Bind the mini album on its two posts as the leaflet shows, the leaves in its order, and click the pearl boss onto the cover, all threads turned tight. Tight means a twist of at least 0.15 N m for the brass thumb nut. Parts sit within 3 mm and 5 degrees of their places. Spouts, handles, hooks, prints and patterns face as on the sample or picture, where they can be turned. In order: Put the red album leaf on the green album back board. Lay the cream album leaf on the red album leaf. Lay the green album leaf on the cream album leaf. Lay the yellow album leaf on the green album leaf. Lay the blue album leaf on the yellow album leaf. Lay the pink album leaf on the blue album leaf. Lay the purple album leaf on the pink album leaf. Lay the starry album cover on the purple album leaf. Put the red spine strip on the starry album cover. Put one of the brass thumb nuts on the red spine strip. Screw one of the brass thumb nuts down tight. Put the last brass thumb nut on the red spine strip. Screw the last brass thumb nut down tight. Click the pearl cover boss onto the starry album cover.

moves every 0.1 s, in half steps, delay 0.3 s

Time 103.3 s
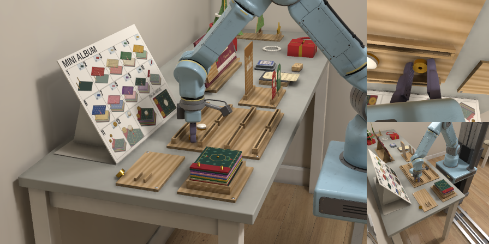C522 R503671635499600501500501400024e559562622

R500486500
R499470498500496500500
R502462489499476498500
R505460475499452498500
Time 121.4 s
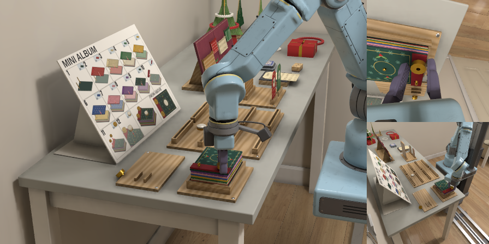C522 R519658562499600499534500406033e576557592

R508500512498396501500
R506500513499396503500
R502500515501392502500
R500500514500394500500
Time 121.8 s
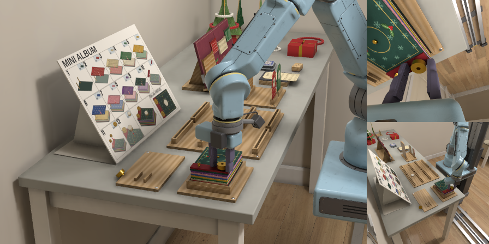C522 R521658564500600499592500461033e574556600

R497500514500394500500
R494500513500394500500
R492500510500394500500
R489500509498392501500e483508525
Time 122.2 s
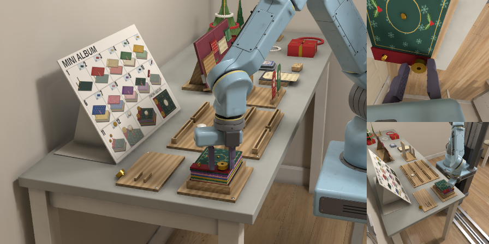C522 R521658566500600500595501531033e571556607

R488500508498394501500
R486500504500398500500
R488500503500418500500
R493500500500440500500
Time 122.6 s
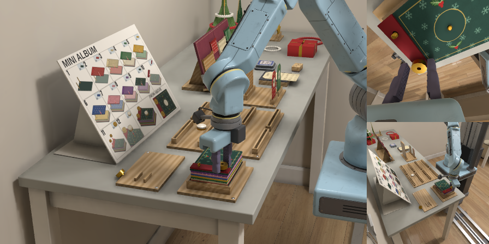C522 R519658568499600499542501591033e567558613

R497500499500468500500
hold
R500500500
hold
